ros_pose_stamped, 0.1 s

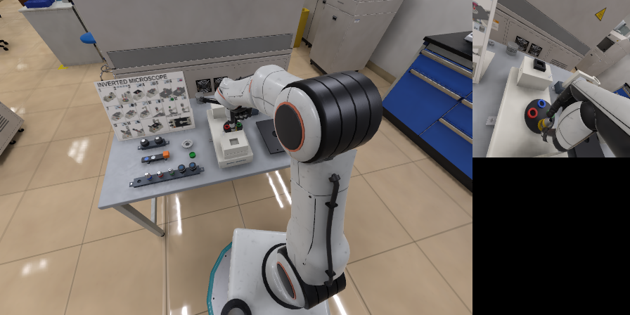R 661 226 836, -1 0 -100, 98 -18 -2, 13, tips 21 41 176, 24 89 178, 9 63 99, -14 59 88, -31 58 80. Base. Camera 15 164 1434, 59 5 -80, 9 -100 0
pose: {position: {x: 0.6614, y: 0.2261, z: 0.8361}, orientation: {x: -0.769, y: -0.639, z: 0.004, w: 0.007}}
gripper: {position: 0.0133}
thumb: {thumb_x: 0.0206, thumb_y: 0.0414, thumb_z: 0.1760}
index: {index_x: 0.0242, index_y: 0.0885, index_z: 0.1776}
middle: {middle_x: 0.0095, middle_y: 0.0634, middle_z: 0.0986}
ring: {ring_x: -0.0138, ring_y: 0.0591, ring_z: 0.0884}
little: {little_x: -0.0307, little_y: 0.0577, little_z: 0.0796}
base: {forward: 0.0000, left: 0.0000, turn_left: 0.000}

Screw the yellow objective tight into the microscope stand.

pose: {position: {x: 0.6614, y: 0.2256, z: 0.8357}, orientation: {x: -0.769, y: -0.639, z: 0.004, w: 0.007}}
gripper: {position: 0.0061}
thumb: {thumb_x: 0.0057, thumb_y: 0.0476, thumb_z: 0.1759}
index: {index_x: 0.0381, index_y: 0.0829, index_z: 0.1776}
middle: {middle_x: 0.0095, middle_y: 0.0633, middle_z: 0.0982}
ring: {ring_x: -0.0138, ring_y: 0.0591, ring_z: 0.0887}
little: {little_x: -0.0302, little_y: 0.0577, little_z: 0.0791}
